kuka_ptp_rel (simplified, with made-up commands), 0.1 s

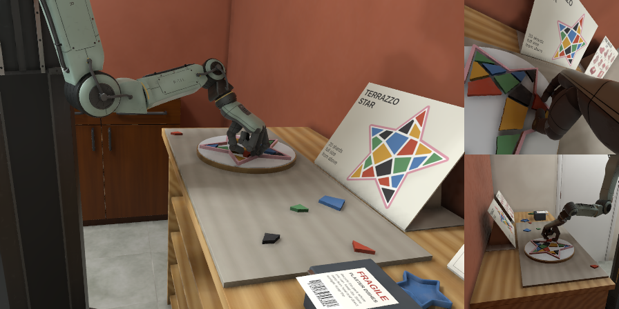R joints -82 6 95 -33 -84 62, 253 476 40, 0 0 -100, 95 31 0, 9, tips 23 36 129, 24 74 131, 8 54 76, -13 52 67. Torso joints 784. Base. Camera 854 -368 409, -58 74 -34, 77 63 7

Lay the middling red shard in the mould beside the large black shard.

PTP_REL {A1 0.00, A2 0.00, A3 -0.05, A4 0.00, A5 0.04, A6 0.03}
GRIP(9.7)
SET_thumb({thumb_x 0.0, thumb_y -1.9, thumb_z -0.1})
SET_index({index_x -0.1, index_y 2.1, index_z 0.1})
